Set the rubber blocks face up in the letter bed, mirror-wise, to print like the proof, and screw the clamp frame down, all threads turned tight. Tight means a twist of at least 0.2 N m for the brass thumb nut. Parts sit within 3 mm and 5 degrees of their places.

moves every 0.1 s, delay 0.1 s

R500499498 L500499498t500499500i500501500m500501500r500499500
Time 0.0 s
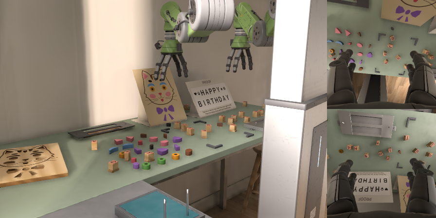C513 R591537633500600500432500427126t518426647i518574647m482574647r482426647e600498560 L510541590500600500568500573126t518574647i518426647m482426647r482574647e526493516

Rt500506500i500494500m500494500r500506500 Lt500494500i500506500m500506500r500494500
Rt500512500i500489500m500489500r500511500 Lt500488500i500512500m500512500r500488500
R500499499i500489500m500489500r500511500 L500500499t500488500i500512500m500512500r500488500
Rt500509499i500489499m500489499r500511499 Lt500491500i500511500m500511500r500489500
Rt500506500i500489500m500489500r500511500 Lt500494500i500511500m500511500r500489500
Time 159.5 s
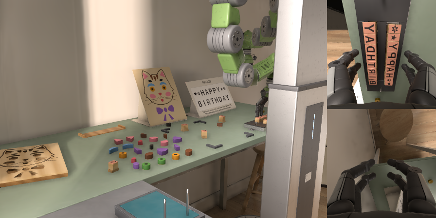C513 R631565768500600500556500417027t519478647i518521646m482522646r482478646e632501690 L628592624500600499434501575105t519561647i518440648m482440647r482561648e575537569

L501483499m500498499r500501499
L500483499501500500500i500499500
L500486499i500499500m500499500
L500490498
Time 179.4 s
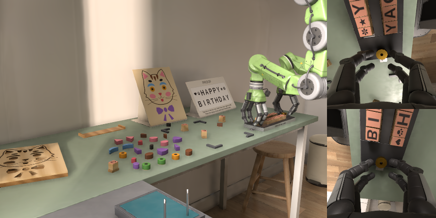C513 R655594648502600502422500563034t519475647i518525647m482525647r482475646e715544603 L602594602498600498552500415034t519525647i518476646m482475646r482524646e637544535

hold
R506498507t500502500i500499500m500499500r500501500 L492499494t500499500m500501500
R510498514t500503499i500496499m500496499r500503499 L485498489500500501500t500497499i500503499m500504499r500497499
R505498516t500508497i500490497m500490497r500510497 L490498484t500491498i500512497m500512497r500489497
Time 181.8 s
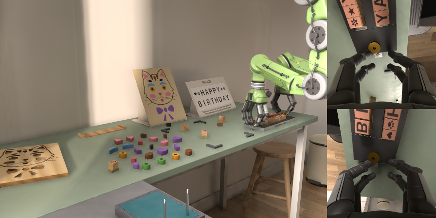C513 R652593651503600503422501562038t516469648i518522646m482523646r482477646e712545605 L604593598496600499552501415038t518522646i518468648m482477647r482522646e640543530

R515499474t502509498 L495500531i500511498
R532500501 L470499511i500504499
R531500527t500501500 L462499485i500501500
R511501536t500499500i500496499 L477500468
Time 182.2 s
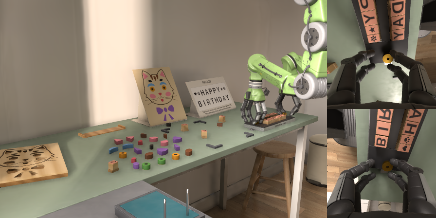C513 R657593646501600503422499562037t519478646i518531648m482523646r482477646e719544602 L601594605498600498552499415037t520531648i518478646m482477647r482522646e635544539

R486501525i500491498 L505500468t499491498
R468499498i500498499 L531501488t500498499
R469499472 L539500514
R490499463 L524500531t500501500
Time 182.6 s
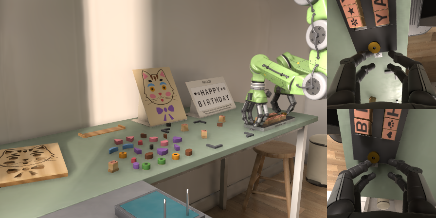C513 R652594651503600503422501562039t517468648i518523646m482523646r482477646e712544605 L603593598496600499552501415038t518522646i518468648m482477647r482522646e640543530

R515499475t501510498 L495500531i500511498
R532500501t500503500 L469499511
R531500526t500501500 L462499485i500501499
R511501535 L478500468
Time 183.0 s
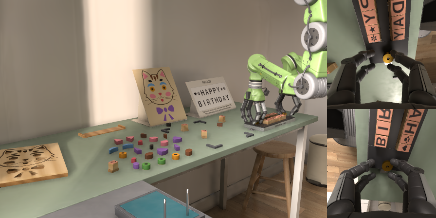C513 R657593646501600503422499562037t519478646i518531648m482523646r482477646e719544602 L601594605498600498552499415037t520531648i518478647m482477647r482522646e635544539

R486501525t500499500i500491499 L505500468t499490499i500499500
R468499498i500497500 L531501488t500497500
R469499472 L539500513t500499500
R490499463 L524500531t500501500
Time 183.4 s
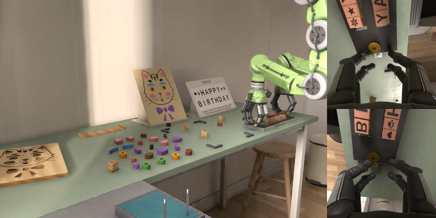C513 R650593648503600503422501562037t518469648i518523646m482523646r482477646e712544606 L606594599496600499552501415038t518522647i518468648m482477647r482522646e638543531

R515499475t501510498 L495500531i500511498
R532500501t500503500 L469499511
R531500526t500501500 L462500485i500501500
R511501535t500499500i500496499 L478500468
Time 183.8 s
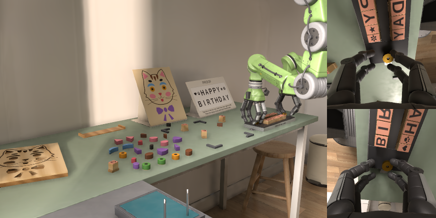C513 R659593648501600503422499562036t519478646i518530648m482523646r482477646e718544601 L598594604497600498552500415037t519531648i518478646m482477647r482522646e636544538

R486501524t500499500i500491498 L505500468t499491498
R469499498i500498499 L531500488
R469499473i500499500 L539500514t500499500
R489499463 L524500531
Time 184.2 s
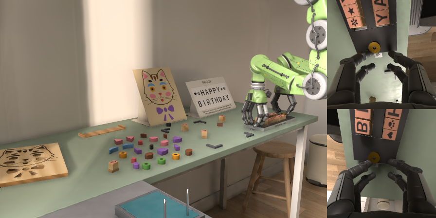C513 R650594648503600503422501562037t518469648i518523646m482523646r482477646e712544606 L606594600496600499552501415038t518522646i518468648m482477647r482522646e638543531

R515499475t501509498 L495500531i500511498
R532500501t500503499 L469499511
R532500525t500501500 L461499487i500501500
R514501526 L477500478
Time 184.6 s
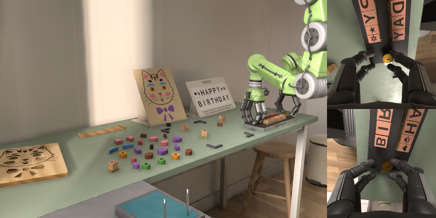C513 R657593646501600503422499562037t519478646i518531648m482523646r482477646e719544602 L601594605498600498553499415037t520531648i518478646m482477647r482523646e635544539

R494501511i500491498 L500500484t498490498i500499500
R488500504t500499500i500497499 L510500491t500497499
R494499501i500499500 L505499497t500499500
Lt500501500
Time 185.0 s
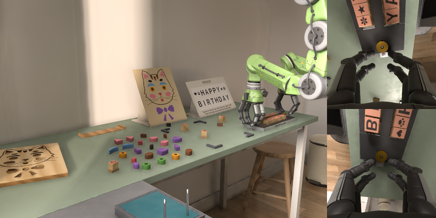C513 R657594651502600503422500563029t519477646i518522646m482523646r482477646e715544602 L599594600497600498552500415029t518522646i518477647m482477647r482523646e638543535

L501500499
R501500500 Lt500501500
R502500502 L499500498
R501501505 L499500496
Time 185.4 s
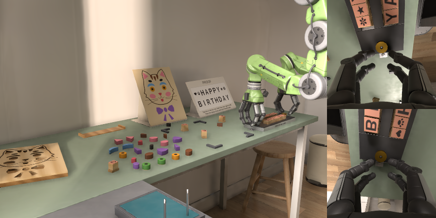C513 R657594651502600503422500563030t519477646i518523647m482523646r482477646e715544603 L599594600497600498552500415030t518523646i518477646m482477647r482523646e638543534

R497500509 L501500489
R490500509 L507499486
R479499491 L524500499
R474499470 L535500518
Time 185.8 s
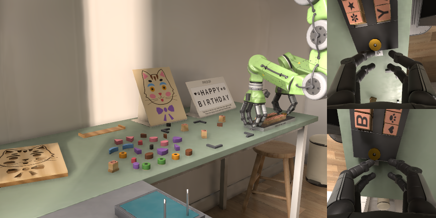C513 R654594654502600503422500563030t518476646i518523647m482523646r482477646e712544605 L601594596497600498552501415030t518523646i518477647m482477647r482523646e640543531

R490499462t501505499 L524501530
R513499475t501511497i500490497m500491497r500509497 L496500529i500511498
R530500502t500515495i500478492m500478492r500522492 L470499510i500503499
R531500527t500500501i500502501m500501501r500499501 L462499485i500501500
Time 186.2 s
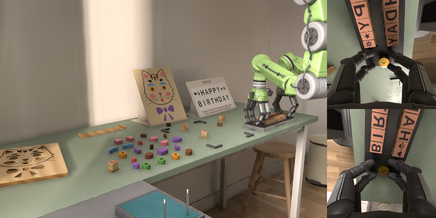C513 R654593643502600503422500562024t518478646i518518645m482519645r482481645e717544604 L605594607496600498552500415030t518523646i518477646m482477647r482523646e636544536

R513501536t500497502r500492503 L478500469
R490502523 L506500470t499492499i500499501
R471499497i500501500 L532500490t500498500
R470499472 L539499514
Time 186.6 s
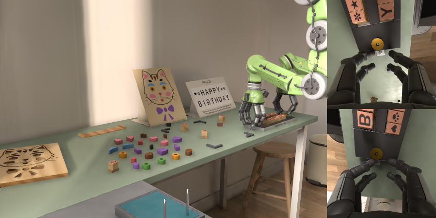C513 R654594654502600502422500563029t518478647i518522647m482521647r482478646e713544604 L600594596497600499552500415030t518523647i518477647m482477647r482523646e640543533

R489499463m500501500 L524501529i500505499
R512500475t502510498 L495501529i500510498
R530500502t501503499 L470500510i500505499
R531500527t501500500 L462500485500500499500
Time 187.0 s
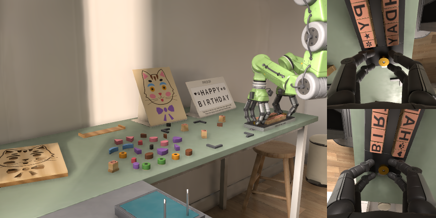C513 R654594643502600503422500562029t518478647i518523647m482523647r482477647e717544604 L605594607496600498552500415029t519523647i518478647m482477647r482523647e636544536

R511500534t500499500 L479499469i500499500
R486500523500500500500i500493498 L504500470t498492498
R469499497i500498499 L530500490t499498499
R469499472 L538500514
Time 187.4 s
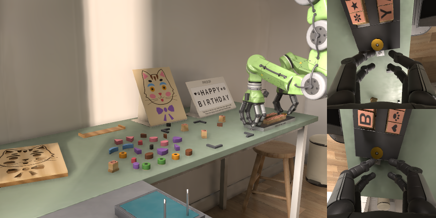C513 R653594653502600503422500562034t517472647i518523646m482523647r482477647e712544605 L601594597496600498553501415033t518522646i518474647m482477647r482523647e640543531

R488499463 L525500530t500501500
R513499475t501510498 L497500530i500511498
R531500502t500503500 L471499510i500504499
R531500527t500501500 L462499486i500501500
